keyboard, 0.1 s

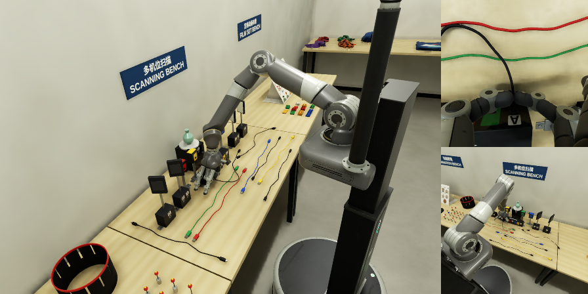R -112 919 1168, -7 100 -2, -54 -5 -84, 0, tips 0 -14 157, 30 114 166, 0 9 160, -30 112 167. Base. Camera 956, -4 52 85, 100 8 0

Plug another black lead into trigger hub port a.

> z19 middle 0 2 1 ring 0 3 -2
